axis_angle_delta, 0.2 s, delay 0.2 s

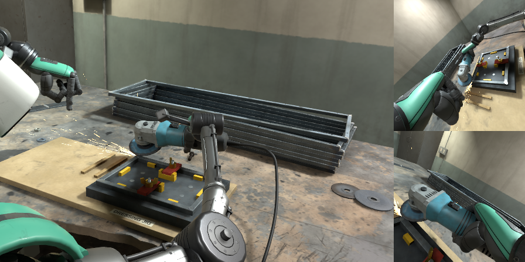R 775 52 98, 23 38 -89, 79 47 40, 18, tips 18 30 121, 20 70 123, 4 58 121, -12 64 120, -27 69 109. L 560 278 205, 19 -14 -97, -79 56 -24, 0, tips 21 -44 80, 18 -45 124, 6 -44 74, -10 -40 66, -23 -38 60. Base. Camera 6 -509 500, 77 53 -35, 59 -80 7

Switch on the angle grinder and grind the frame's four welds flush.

right position: -0.3 -0.4 0.5; rotation: -0.06 -0.69 0.73 0.7; gripper: 0.4; thumb: 0.2 3.1 -1.3; index: 0.0 -2.0 -0.5; middle: 0.0 0.1 0.0; ring: 0.0 0.0 0.0; little: 0.1 -0.2 0.0
left position: -0.1 0.0 0.1; rotation: 0.09 -1.00 0.02 0.1; thumb: 0.0 0.0 0.0; index: -0.1 -0.2 0.0; middle: 0.0 0.0 0.0; ring: 0.0 0.0 0.0; little: 0.0 0.0 0.0
base: 0.0 0.0 0.0
